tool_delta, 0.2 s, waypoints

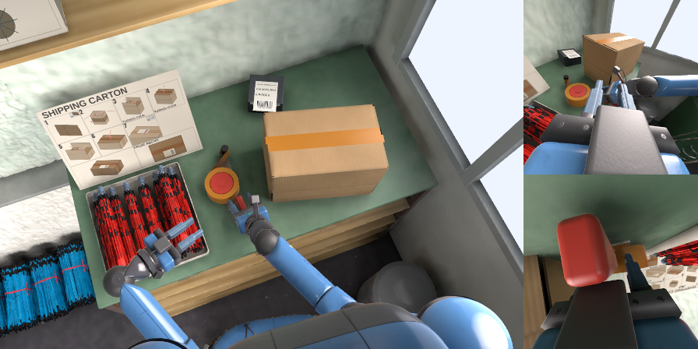R -68 1377 454, -38 58 72, -90 -5 -43, 50. L -178 1168 312, 75 18 64, 65 0 -76, 30. Base. Camera 1416, 0 93 37, 100 0 0

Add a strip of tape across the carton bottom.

R504498502501514500500 L500500500 B500500500
